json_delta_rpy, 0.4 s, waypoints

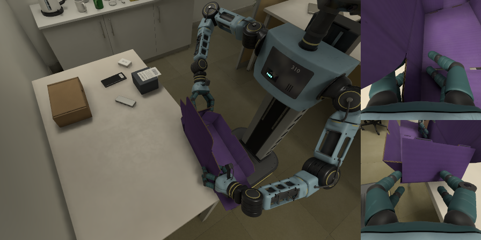R 382 -159 866, 40 76 -50, 91 -32 24, 73, tips 19 -45 131, 19 44 131, -19 45 131, -19 -44 131. L 538 109 834, 6 -84 -53, -95 11 -28, 26, tips 19 21 131, 19 -21 131, -19 -21 131, -19 20 131. Base. Camera 826 298 1618, -34 -49 -80, -84 54 3

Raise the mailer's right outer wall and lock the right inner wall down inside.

{"right": {"position": {"x": 39.6, "y": -14.5, "z": -0.8}, "rotation": {"roll": 0.0, "pitch": 0.2, "yaw": 7.3}, "grip": 0.66, "thumb": {"thumb_x": 0.0, "thumb_y": -0.2, "thumb_z": 0.0}, "index": {"index_x": 0.0, "index_y": 0.1, "index_z": 0.0}, "middle": {"middle_x": 0.0, "middle_y": 0.1, "middle_z": 0.0}, "ring": {"ring_x": 0.0, "ring_y": -0.4, "ring_z": 0.0}}, "left": {"position": {"x": -0.5, "y": -1.1, "z": -11.1}, "rotation": {"roll": -0.3, "pitch": -0.2, "yaw": 6.5}, "grip": 0.10, "thumb": {"thumb_x": 0.0, "thumb_y": -0.5, "thumb_z": 0.1}, "index": {"index_x": 0.0, "index_y": 5.6, "index_z": -1.1}, "middle": {"middle_x": 0.0, "middle_y": 0.1, "middle_z": 0.1}, "ring": {"ring_x": 0.0, "ring_y": 31.8, "ring_z": 1.9}}, "base": {"forward": 0.1, "left": 0.0, "turn_left": 0.0}}
